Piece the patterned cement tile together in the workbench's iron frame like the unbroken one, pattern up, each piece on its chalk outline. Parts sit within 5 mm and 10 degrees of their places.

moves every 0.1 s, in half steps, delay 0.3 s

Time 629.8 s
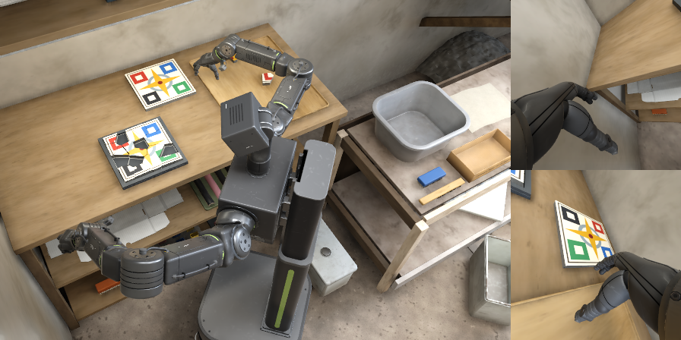C553 R476852640502600505406500534076t513495605i520584606m505584605r492533556l482533549e560805591 L390840433500600501591500458079t513507604i520415606m505415605r492466555l482467550e455757376

R572518616499574502500
R559518595502562501500
R545516572502546501500
R528510547502530501500
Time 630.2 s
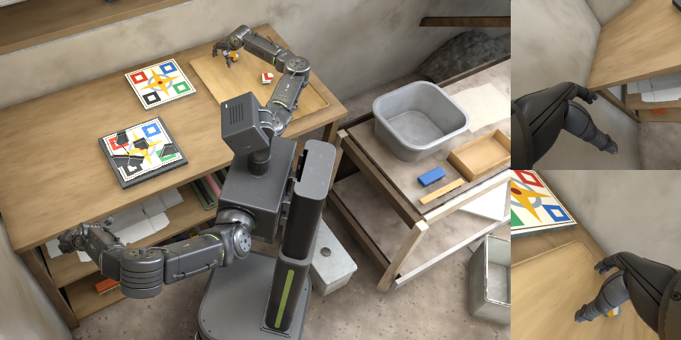C553 R490854665501600500437501577076t513495605i520584606m505584605r492533556l482533549e556804593 L390841433500600501591500458079t513507604i520415606m505415605r492466555l482467550e455757376

R512504523
R503500508503506499500
hold
hold
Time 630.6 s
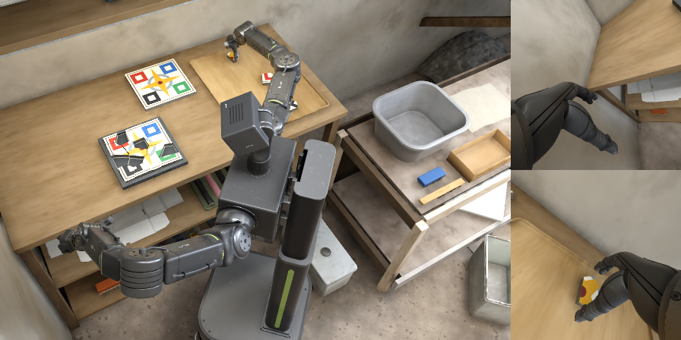C553 R499857679499600499464501593076t513495605i520584606m505584605r492533556l482533549e548802595 L390841433500600501591500458079t513507604i520415606m505415605r492466555l482467550e455757376

R499496497
hold
R500500496t500505500i500496500m500495500
R500508496
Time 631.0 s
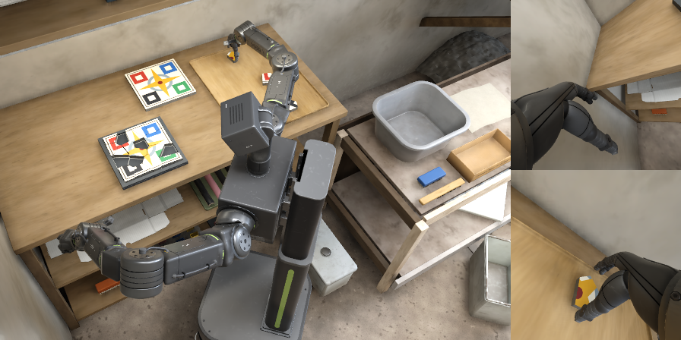C553 R499858680500600500467500594076t513495605i520584606m505584605r492533556l482533549e547802596 L390841433500600501591500458079t513507604i520415606m505415605r492466555l482467550e455757376

R502516496i500496500m500495500
R502520496t500504500i500497500m500495500
R502518496t500504500i500496500m500495500
R502512496t500504500m500495500
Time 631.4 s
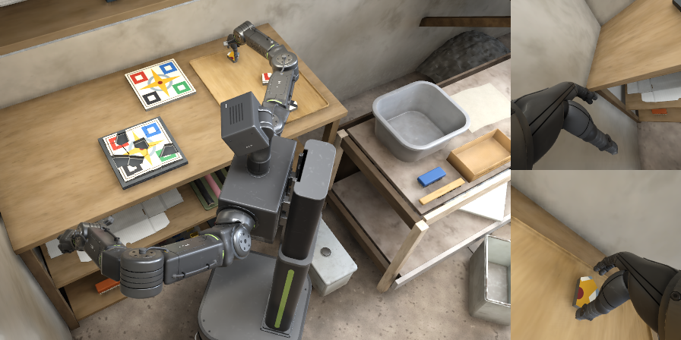C553 R499858680500600500466500594069t513499605i520580606m505580605r492533556l482533549e547802596 L390841433500600501591500458079t513507604i520415606m505415605r492466555l482467550e455757376

R501506498500498500500t500504500i500496500m500495500
Rt500504500i500497500m500495500
Rt500504500i500496500m500495500
Rt500499500i500496500m500495500
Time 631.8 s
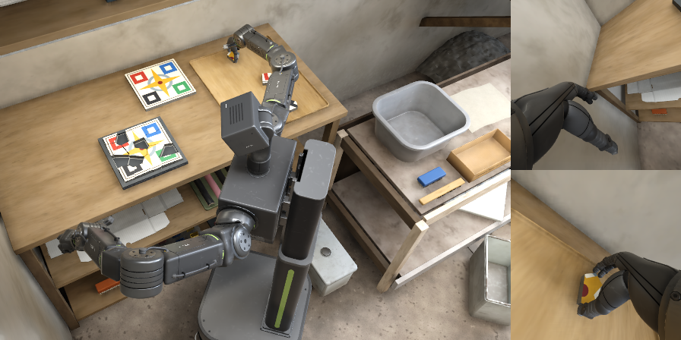C553 R499862680500600500467500594060t513503605i520576606m505575605r492533556l482533549e546802596 L390841433500600501591500458079t513507604i520415606m505415605r492466555l482467550e455757376

Rt500503500i500499500m500499500
Rt500510500i500498500m500497499r500500498l501500499
Rt500518499i499496500m500495499l501500498
Ri499495500m500494499r500500497
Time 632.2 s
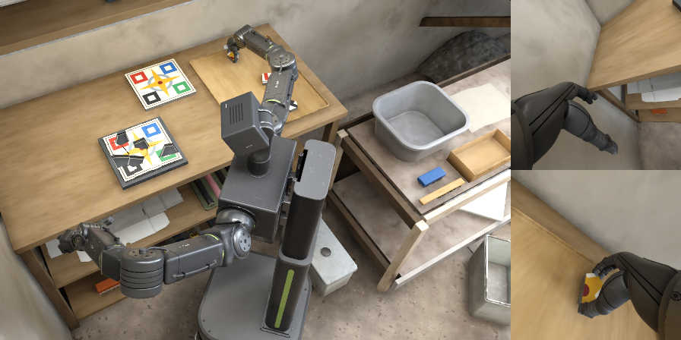C553 R499862680500600500466500594055t513504605i520573606m505570605r492533556l482533549e546802596 L390841433500600501591500458079t513507604i520415606m505415605r492466555l482467550e455757376

Ri499492500m500491499l501500498
Rr500500498l500500498
Rr500500498
Rt501515499r500500498l500500498
R502492496
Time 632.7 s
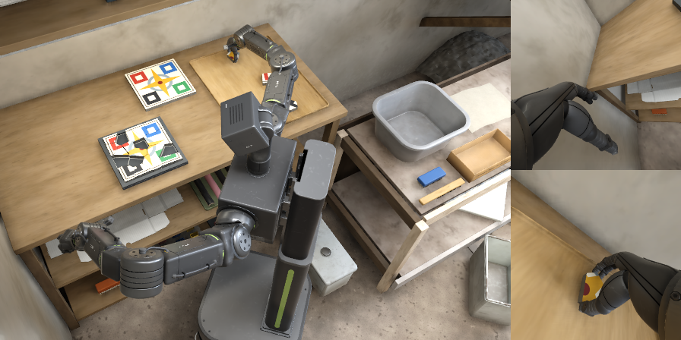C553 R499862680500600500466500594052t513507605i520573606m504570605r492533552l483533547e546802596 L390841433500600501591500458079t513507604i520415606m505415605r492466555l482467550e455757376

R502480496r500500498l500501498
R500468496
R498458495
R492458483500498500500r500501498l500501499
R483460469500496500500
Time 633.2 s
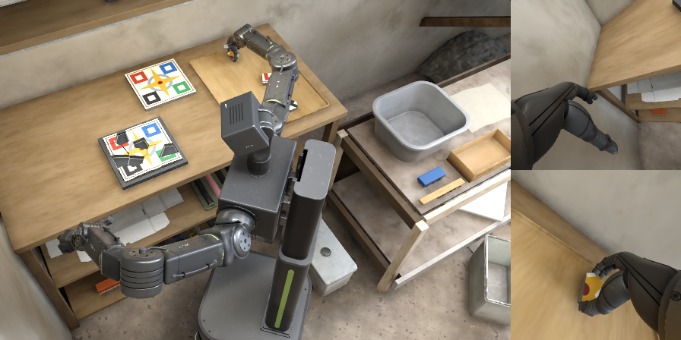C553 R499860680500600500466500594052t513507605i520573606m504570605r492533550l482534544e546802596 L390841433500600501591500458079t513507604i520415606m505415605r492466555l482467550e455757376

R469466445500492500500
R454472424500488500500e536512487
R440482402500484500500t500515498r500501499
R429490387500480500500
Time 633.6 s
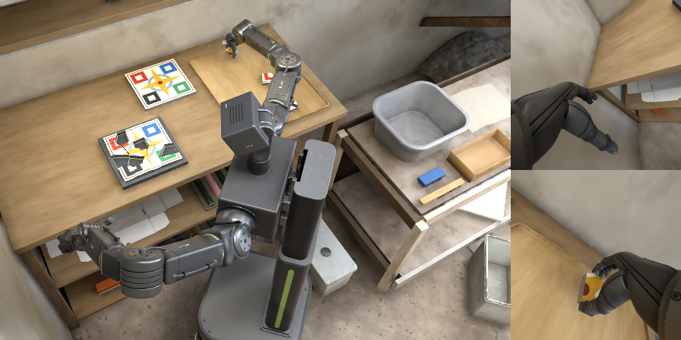C553 R497854677500600500464500593052t513507605i520573606m504570605r492534548l482535543e549802595 L390841433500600501591500458079t513507604i520415606m505415605r492466555l482467550e455757376

R425496376498480499500
R422498373498478499500
R420498372497478501500r499501500
R421498370497478501500
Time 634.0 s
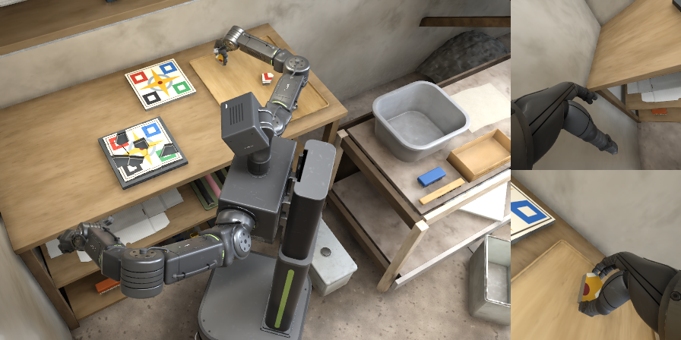C553 R486851659500600501455499589052t513507604i520573606m504570605r492535547l482535543e556803593 L390840433500600501591500458079t513507604i520415606m505415605r492466555l482467550e455757376

R421498370497480501500e477498508
R421498370497478501500e469500511
R420500372498478499500
R420500372498478499500
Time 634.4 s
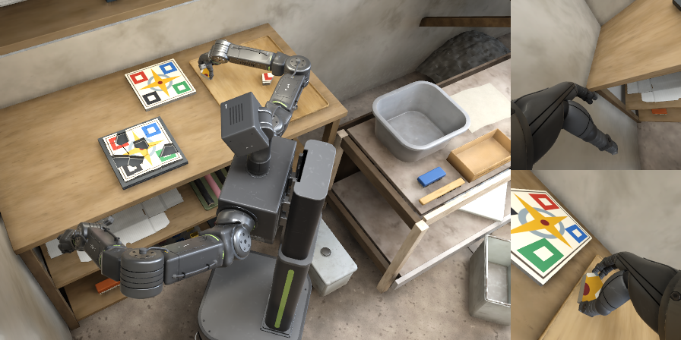C553 R472851637500600501444500583052t513507604i520573606m504570605r491536547l482535543e557803592 L390841433500600501591500458079t513507604i520415606m505415605r492466555l482467550e455757376

R420500372498478499500
R420498372497478501500
R420498372499478502500
R422498373499480502500
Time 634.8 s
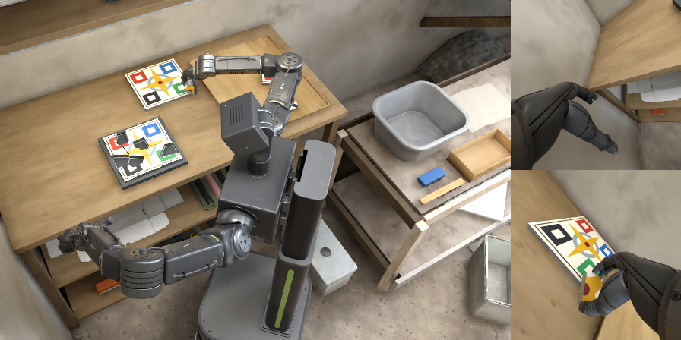C553 R457851614501600501434500575052t513507604i520573606m504570605r491536547l482535543e550802595 L390841433500600501591500458079t513507604i520415606m505415605r492466555l482467550e455757376

R422500373498480499500e395482505
R422498373498480499500e389476500
R422500373500478500500t499515499m501491498
R424504374499478502500
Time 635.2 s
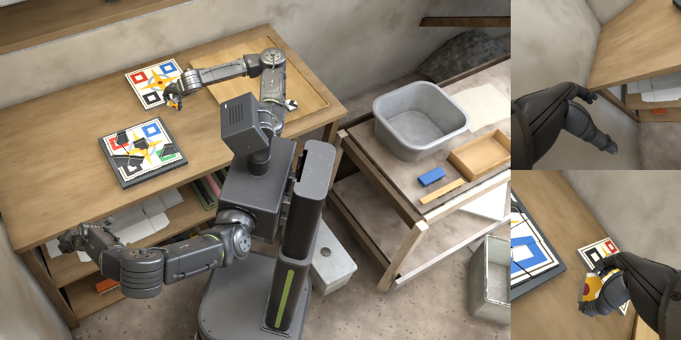C553 R443851591500600500425500566052t513507604i520573606m504570605r491536547l482535543e536800597 L390841433500600501591500458079t513507604i520415606m505415605r492466555l482467550e455757376

R428510380499480502500
R434514391497482501500
R445514409499484502500
R459512432499488502500
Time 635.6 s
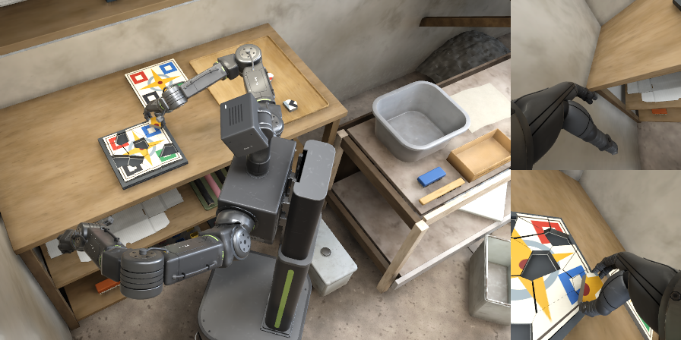C553 R429852568500600500417500555052t512507604i520572606m505570605r491536547l482535543e515796596 L390841433500600501591500458079t513507604i520415606m505415605r492466555l482467550e455757376

R475508457e456498481
R487502479
R497500492500498500500
hold
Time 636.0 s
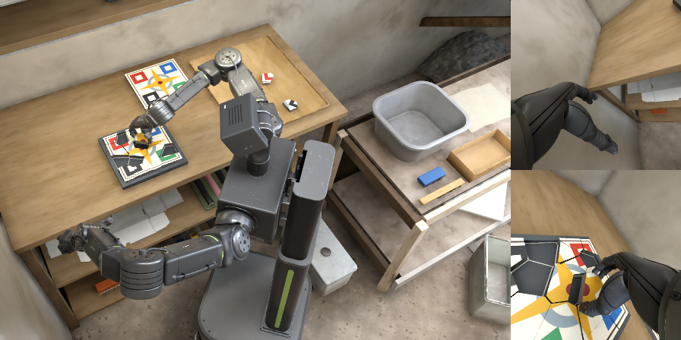C553 R419854552500600500412500547052t512507604i520572606m505570605r491536547l482535543e498796591 L390841433500600501591500458079t513507604i520415606m505415605r492466555l482467550e455757376

hold
Rt501516499
hold
hold
hold
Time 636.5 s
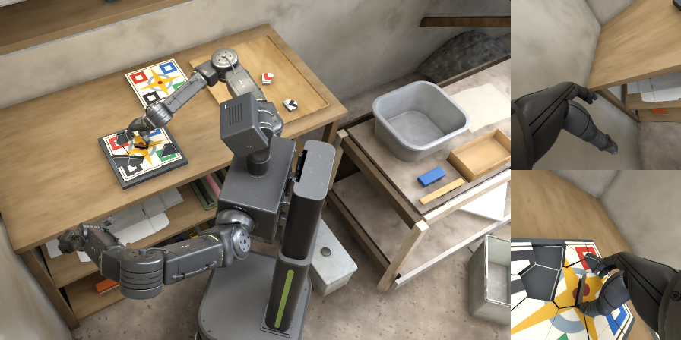C553 R418855551500600500411500546052t512507604i520572606m505570605r491536547l482535543e495796590 L390841433500600501591500458079t513507604i520415606m505415605r492466555l482467550e455757376

hold
R504500500499498502500
R506502501501496503500
R506504501501496503500
R504506500
R502508501
R502510501
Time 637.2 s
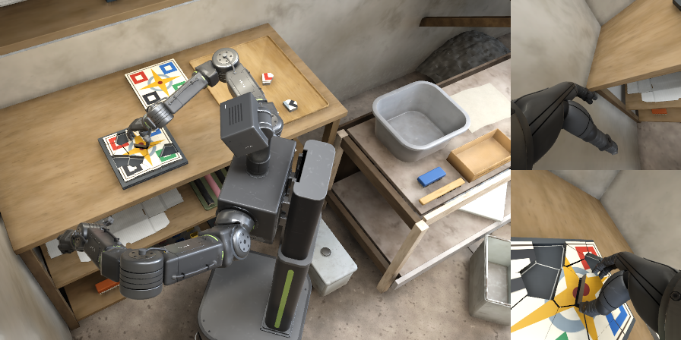C553 R418855551499600500411499545052t513507604i520572606m505570605r491536547l482535543e495796590 L390841433500600501591500458079t513507604i520415606m505415605r492466555l482467550e455757376

R500510500
hold
R501504498
R503500499
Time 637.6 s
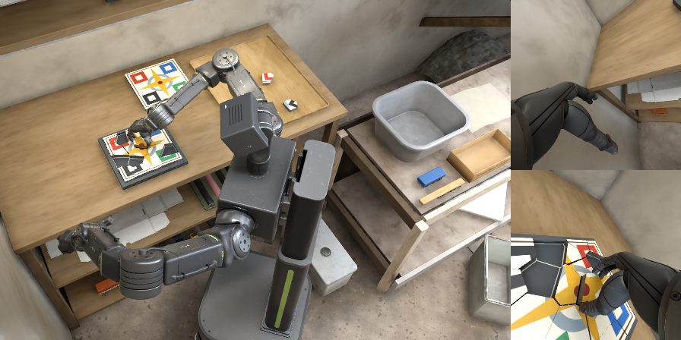C553 R418857551499600500410499545052t513507604i520572606m505570605r491536547l482535543e496797590 L390841433500600501591500458079t513507604i520415606m505415605r492466555l482467550e455757376

Rt502516499
hold
hold
Rt500508500i499497500m500496500
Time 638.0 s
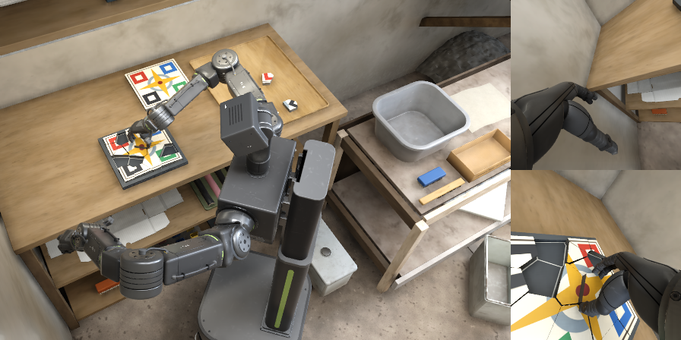C553 R418858551499600500410499545052t513507604i520572606m505570605r491536547l482535543e495797590 L390841433500600501591500458079t513507604i520415606m505415605r492466555l482467550e455757376

Rt499500500i500499500m500500501
Rt499499500i500501500m500501500
Rt499499500i500502500m500502500
Rt500498500i500503500m500502499
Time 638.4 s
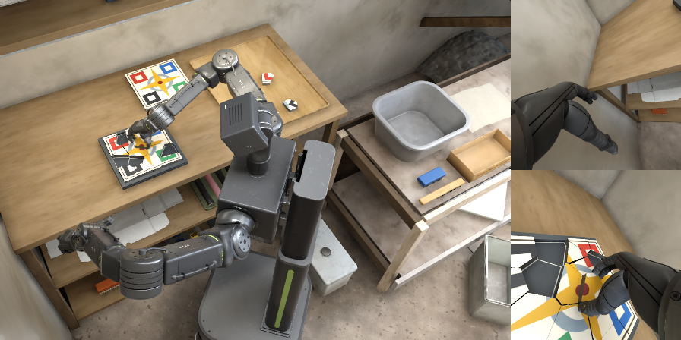C553 R418858551499600500410499545053t514506605i520573606m505570605r491536547l482535543e496797590 L390841433500600501591500458079t513507604i520415606m505415605r492466555l482467550e455757376

Rt500498500i500503500m500503500
Rt500495500i500505500m500507500r500500501l500500501
Ri500503500r500498505l501498503
Rr500499504l500498504
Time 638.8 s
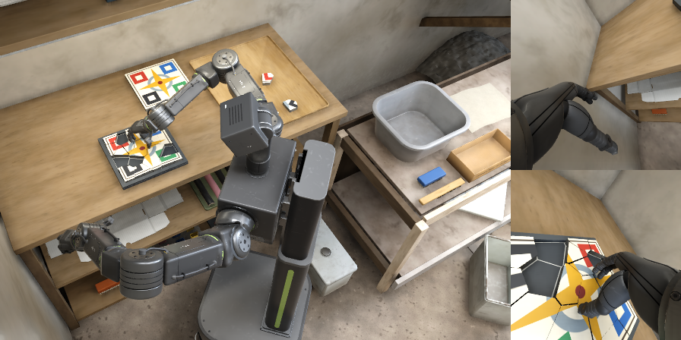C553 R418858551499600500410499545057t513504605i520575606m505572605r491536547l482535543e496797590 L390841433500600501591500458079t513507604i520415606m505415605r492466555l482467550e455757376

Rl500499502
Rr500500502l500500501
R502498501l501500501
R502496501r500500502
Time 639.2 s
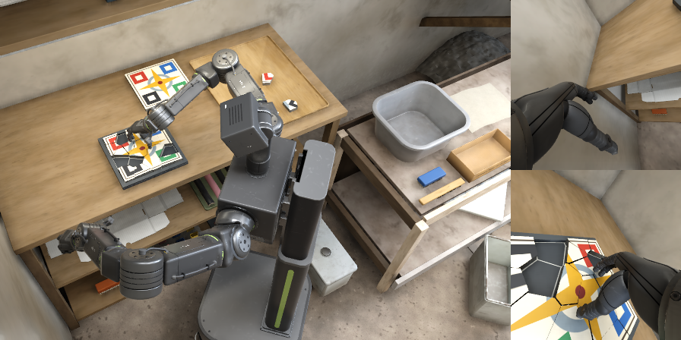C553 R418858551499600500410499545066t513500605i520579606m505579606r491534551l482533546e496797590 L390841433500600501591500458079t513507604i520415606m505415605r492466555l482467550e455757376

R502494501r500500502l500500501
R503490499l500500501
R501486498r500500502l500500501
R501480498l500500501
R503478499498498499500l500500501
R510480498498492499500
